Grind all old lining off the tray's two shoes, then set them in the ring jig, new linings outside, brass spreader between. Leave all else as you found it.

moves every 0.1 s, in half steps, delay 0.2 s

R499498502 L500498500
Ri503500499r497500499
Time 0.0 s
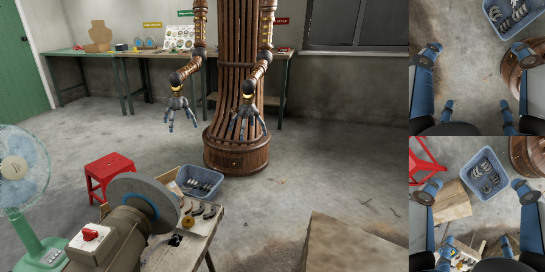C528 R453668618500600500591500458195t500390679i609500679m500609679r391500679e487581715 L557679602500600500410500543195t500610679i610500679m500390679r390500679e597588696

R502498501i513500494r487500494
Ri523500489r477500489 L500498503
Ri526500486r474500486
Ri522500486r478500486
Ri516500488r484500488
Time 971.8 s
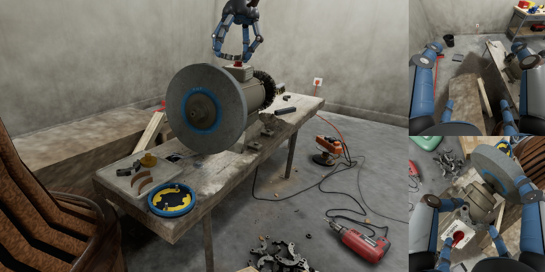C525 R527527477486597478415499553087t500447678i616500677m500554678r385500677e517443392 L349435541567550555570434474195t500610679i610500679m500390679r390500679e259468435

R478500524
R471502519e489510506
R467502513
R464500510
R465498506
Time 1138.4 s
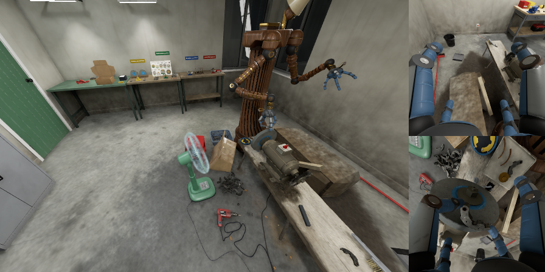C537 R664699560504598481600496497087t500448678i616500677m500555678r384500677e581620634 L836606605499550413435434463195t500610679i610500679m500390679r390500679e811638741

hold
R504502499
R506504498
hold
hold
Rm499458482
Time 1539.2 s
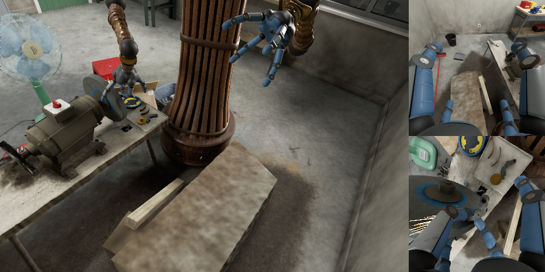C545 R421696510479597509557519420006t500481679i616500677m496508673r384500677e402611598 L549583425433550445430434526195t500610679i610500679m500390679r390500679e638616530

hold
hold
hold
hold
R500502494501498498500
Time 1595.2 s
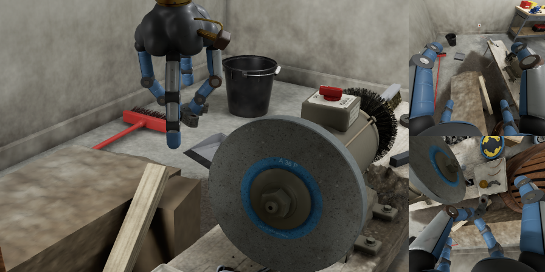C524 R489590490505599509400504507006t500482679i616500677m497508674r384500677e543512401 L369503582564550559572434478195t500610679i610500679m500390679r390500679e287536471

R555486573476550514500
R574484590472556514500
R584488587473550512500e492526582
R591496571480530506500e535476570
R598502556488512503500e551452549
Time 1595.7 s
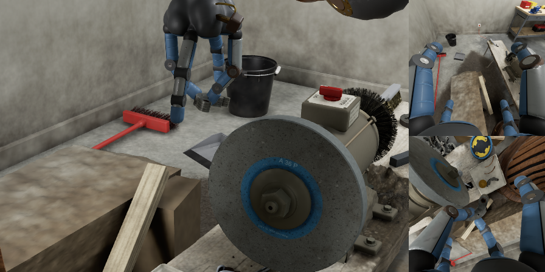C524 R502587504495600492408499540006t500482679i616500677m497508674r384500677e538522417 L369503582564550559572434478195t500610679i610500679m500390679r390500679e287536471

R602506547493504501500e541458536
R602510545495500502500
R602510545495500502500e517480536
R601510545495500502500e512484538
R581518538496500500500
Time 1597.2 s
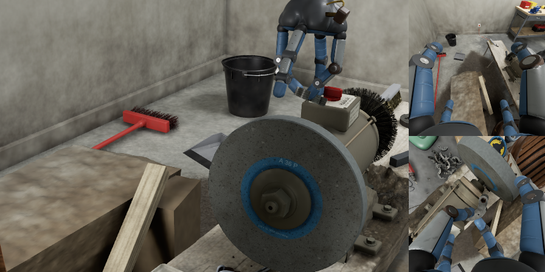C524 R547595532487597477413500549006t500482679i616500677m497508674r398499682e549509448 L369503582564550559572434478195t500610679i610500679m500390679r390500679e287536471

R517490510
R514474502
R513462495
R528474477500500500500
R541494466
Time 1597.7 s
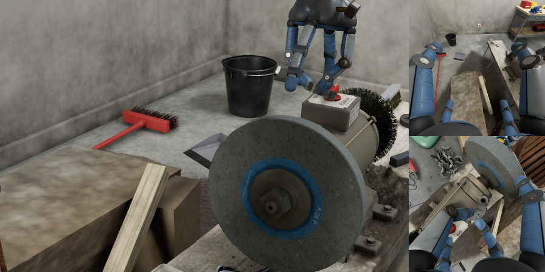C524 R552592535488597477413500549006t500482679i616500677m497508674r385500677e551505449 L369503582564550559572434478195t500610679i610500679m500390679r390500679e287536471

R533502475
hold
hold
hold
hold
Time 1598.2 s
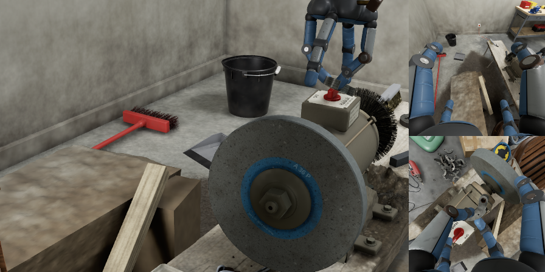C524 R559590529487597478413500549006t500482679i616500677m497508674r385500677e553504445 L369503582564550559572434478195t500610679i610500679m500390679r390500679e287536471

hold
hold
hold
hold
hold
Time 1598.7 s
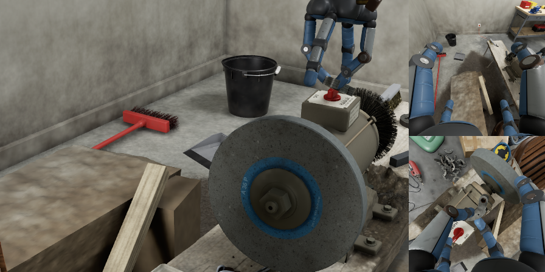C524 R559590529487597477413500549006t500482679i616500677m497508674r385500677e553504445 L369503582564550559572434478195t500610679i610500679m500390679r390500679e287536471

hold
hold
R499518502
R499534502
R494532508
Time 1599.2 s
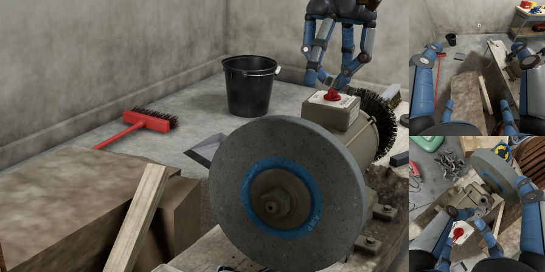C524 R559591529487597477413500549006t500482679i616500677m497508674r385500677e552505445 L369503582564550559572434478195t500610679i610500679m500390679r390500679e287536471

R491518516
R486508522
R481504522
R476502520
R470500517
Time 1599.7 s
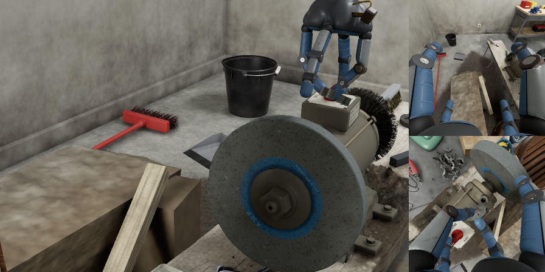C524 R558596532487597477413500549006t500482679i616500677m497508674r386496678e551506449 L369503582564550559572434478195t500610679i610500679m500390679r390500679e287536471

R467502511
R462500507
R463496503
R476490500
R491470500
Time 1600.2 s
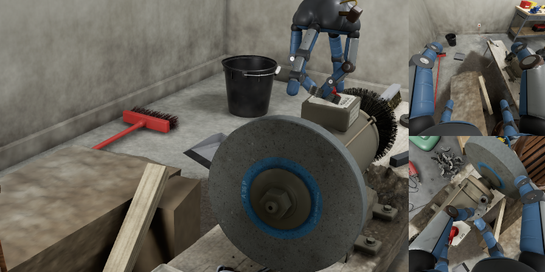C524 R551596534488597478414501551006t500482679i616500677m497508674r382494676e549508450 L370503582564550559572434478195t500610679i610500679m500390679r390500679e287536471

R502454501e509490489
R504466502
R498490504499498502500m504480486
R498500504
hold
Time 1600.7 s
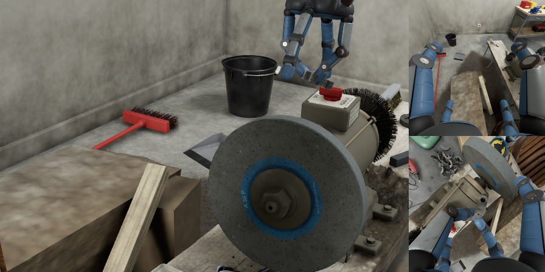C524 R550588534487597478413500549006t500482679i616500677m497508674r384500677e551506449 L369503582564550559572434478195t500610679i610500679m500390679r390500679e287536471

hold
hold
hold
R449498473503500497500
R399496442507500494500
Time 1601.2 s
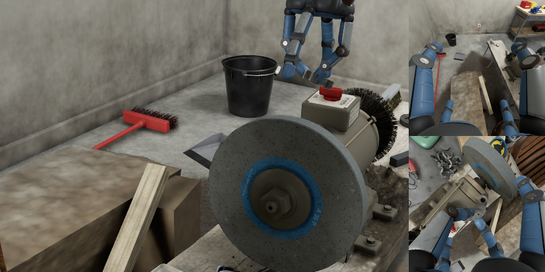C524 R550588534487597477412500548006t500482679i616500677m497508674r384500677e551506449 L369503582564550559572434478195t500610679i610500679m500390679r390500679e287536471

R378494430507500494500
R378494430506500496500
R377496432505500498500
R378500435506502496500
R384516442504506491500
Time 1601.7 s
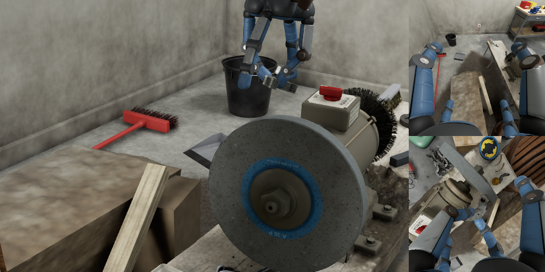C524 R523587519492598484413500548006t500482679i616500677m497508674r384500677e544517427 L369503582564550559572434478195t500610679i610500679m500390679r390500679e287536471

R390538451501514483500m503480486
R406568469501522472500
R425588486502528466500
R455592493503528469500
R486584492504522476500
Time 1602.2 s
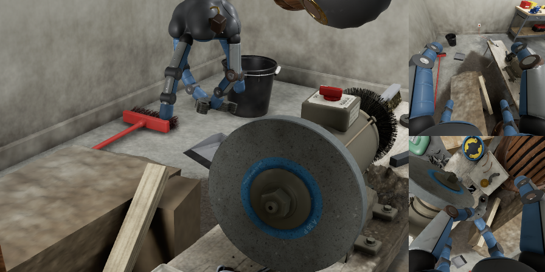C524 R496597506508599489421513560006t500482679i616500677m497508674r384500677e531529422 L369503582564550559572434478195t500610679i610500679m500390679r390500679e287536471

R519564491502510486500
R542546490500502496500e520484478
R543532493e526480476
R531522494e519484478
R513510499
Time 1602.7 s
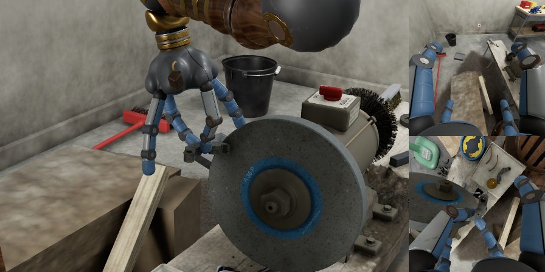C524 R499615503522597489432523570006t500482679i616500677m497508674r384500677e529530421 L369503582564550559572434478195t500610679i610500679m500390679r390500679e287536471

hold
hold
hold
hold
hold
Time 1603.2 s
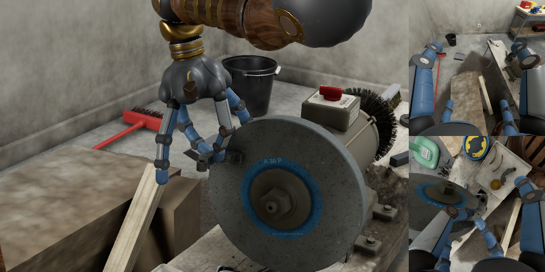C524 R502617503521597489432523570006t500482679i616500677m497508674r384500677e529530420 L369503582564550559572434478195t500610679i610500679m500390679r390500679e287536471

hold
hold
hold
hold
hold
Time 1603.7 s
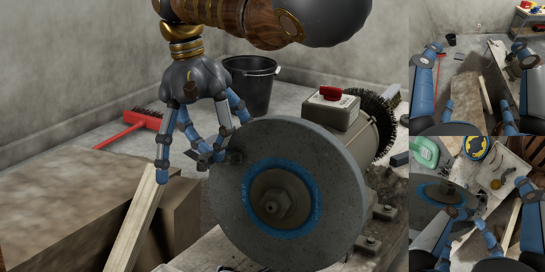C524 R502617503521597489432523570006t500482679i616500677m497508674r384500677e529530420 L369503582564550559572434478195t500610679i610500679m500390679r390500679e287536471

hold
hold
Rm502480486
hold
hold
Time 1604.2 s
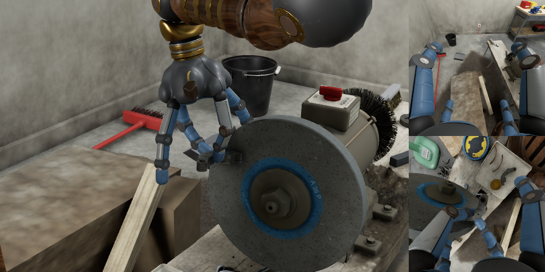C524 R502617503521597489432523570006t500482679i616500677m497508674r384500677e529530420 L369503582564550559572434478195t500610679i610500679m500390679r390500679e287536471

hold
hold
hold
hold
hold
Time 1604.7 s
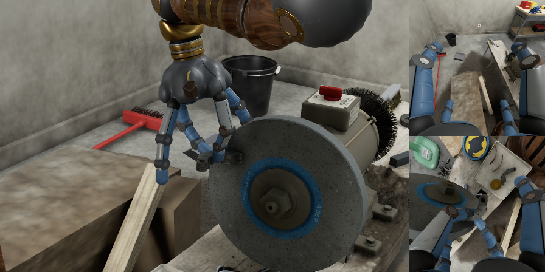C524 R502617503521597489432523570006t500482679i616500677m497508674r384500677e529530420 L369503582564550559572434478195t500610679i610500679m500390679r390500679e287536471

hold
hold
hold
hold
hold
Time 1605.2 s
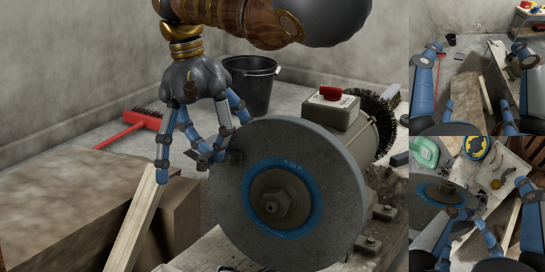C524 R502617503521597489432523570006t500482679i616500677m497508674r384500677e529530420 L369503582564550559572434478195t500610679i610500679m500390679r390500679e287536471

hold
hold
hold
hold
hold
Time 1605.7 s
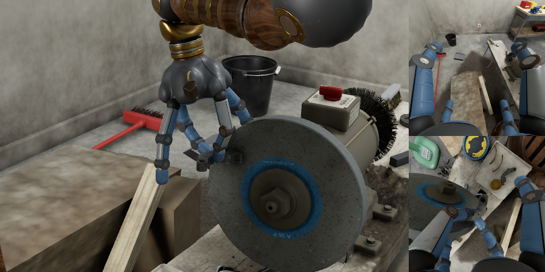C524 R502617503521597489432523570006t500482679i616500677m497508674r384500677e529530420 L369503582564550559572434478195t500610679i610500679m500390679r390500679e287536471

hold
hold
hold
hold
hold
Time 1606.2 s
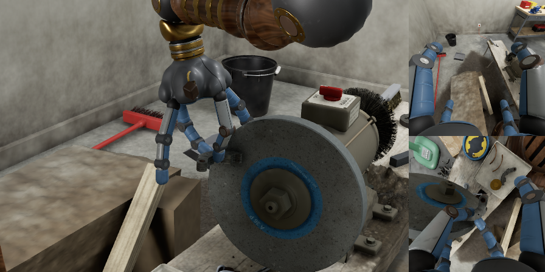C524 R502617503521597489432523570006t500482679i616500677m497508674r384500677e529530420 L369503582564550559572434478195t500610679i610500679m500390679r390500679e287536471

hold
hold
hold
hold
hold
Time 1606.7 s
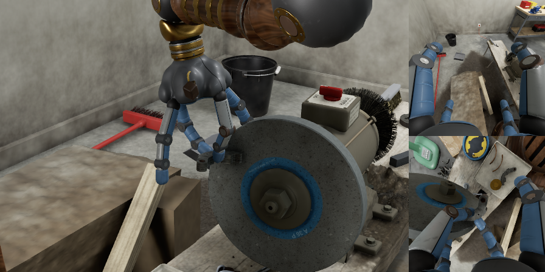C524 R502617503521597489432523570006t500482679i616500677m497508674r384500677e529530420 L369503582564550559572434478195t500610679i610500679m500390679r390500679e287536471

hold
hold
hold
hold
hold
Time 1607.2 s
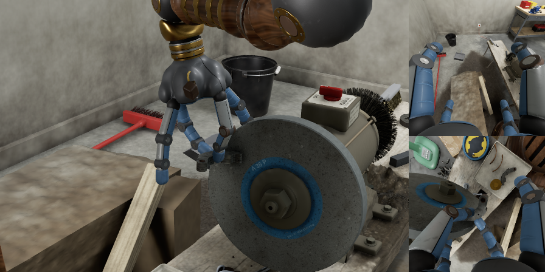C524 R502617503521597489432523570006t500482679i616500677m497508674r384500677e529530420 L369503582564550559572434478195t500610679i610500679m500390679r390500679e287536471

hold
hold
Rt501520488m501480486
hold
hold
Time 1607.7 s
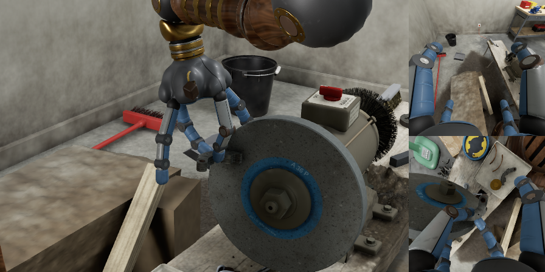C524 R502617503521597489432523570006t500482679i616500677m497508674r384500677e529530420 L369503582564550559572434478195t500610679i610500679m500390679r390500679e287536471

hold
hold
hold
hold
hold
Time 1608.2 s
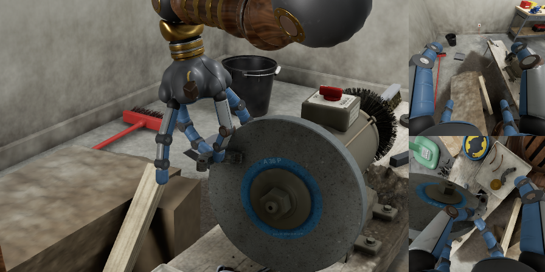C524 R502617503521597489432523570006t500482679i616500677m497508674r384500677e529530420 L369503582564550559572434478195t500610679i610500679m500390679r390500679e287536471

hold
hold
hold
hold
hold
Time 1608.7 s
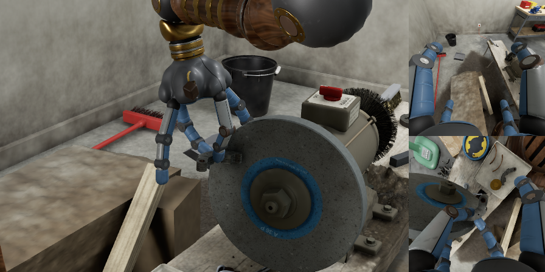C524 R502617503521597489432523570006t500482679i616500677m497508674r384500677e529530420 L369503582564550559572434478195t500610679i610500679m500390679r390500679e287536471

hold
hold
R501500507500504500500
R503502512499506502500
R504502515
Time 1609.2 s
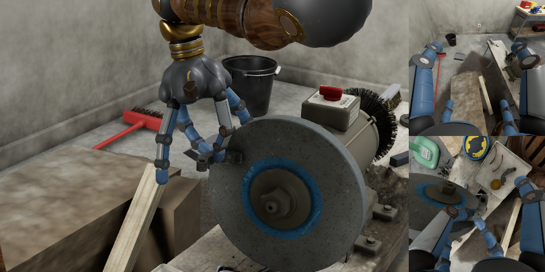C524 R502617503521597489432523570006t500482679i616500677m497508674r384500677e529530420 L369503582564550559572434478195t500610679i610500679m500390679r390500679e287536471

R503502512
hold
R499502506500500500500
R499502506
Rm504481487
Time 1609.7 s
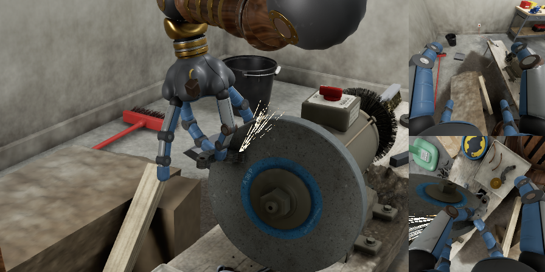C524 R503617505520597488434522572006t500482679i616500677m495508673r384500677e528531421 L369503582564550559572434478195t500610679i610500679m500390679r390500679e287536471

hold
hold
hold
hold
hold
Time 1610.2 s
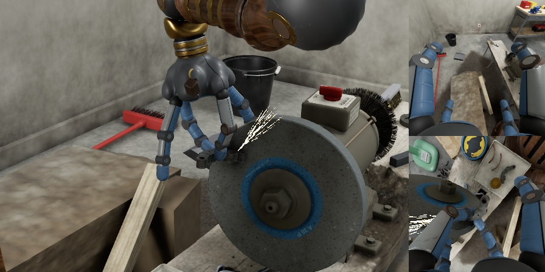C524 R503617505520597487435523572006t500482679i616500677m495508673r384500677e528531421 L369503582564550559572434478195t500610679i610500679m500390679r390500679e287536471

hold
hold
hold
R499502506499498502500
hold
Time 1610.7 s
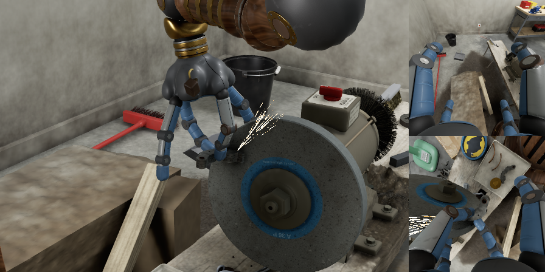C524 R503617505520597487435523572006t500482679i616500677m495508673r384500677e528531421 L369503582564550559572434478195t500610679i610500679m500390679r390500679e287536471

Rm505481487
hold
hold
hold
hold
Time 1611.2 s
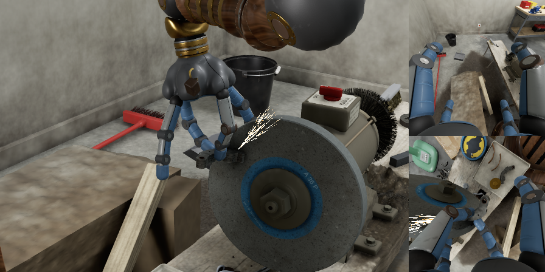C524 R503617505519597487435523572006t500482679i616500677m495508673r384500677e528531421 L369503582564550559572434478195t500610679i610500679m500390679r390500679e287536471

hold
hold
hold
Rm506481487
hold
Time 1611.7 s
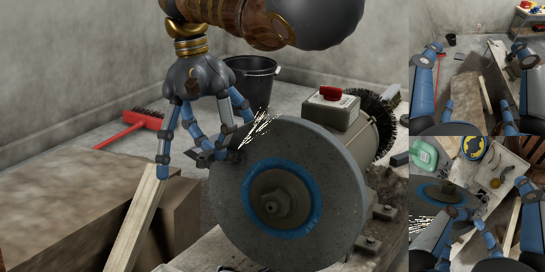C524 R503617505519597487435523572006t500482679i616500677m495508673r384500677e528531421 L369503582564550559572434478195t500610679i610500679m500390679r390500679e287536471

R499502506497498501500
hold
hold
hold
hold
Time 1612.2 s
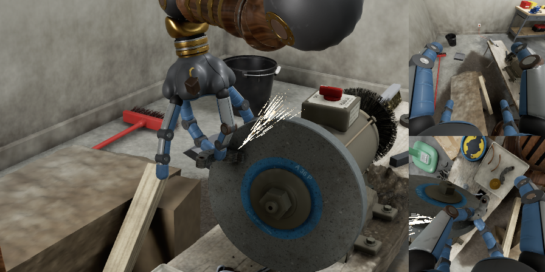C524 R502617505519597486435523572006t500482679i616500677m495508674r384500677e528531422 L369503582564550559572434478195t500610679i610500679m500390679r390500679e287536471

hold
hold
hold
hold
Rt499520487m507481487
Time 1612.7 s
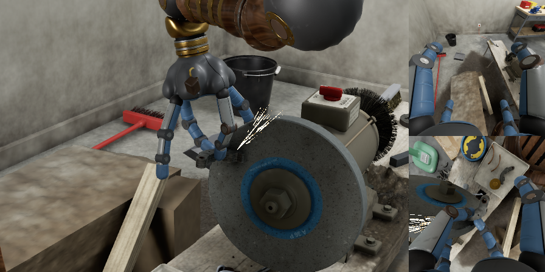C524 R502617505519597486435523572006t500482679i616500677m495508673r384500677e528531422 L369503582564550559572434478195t500610679i610500679m500390679r390500679e287536471

hold
R500502504503496499500
hold
R499502506503498499500
hold
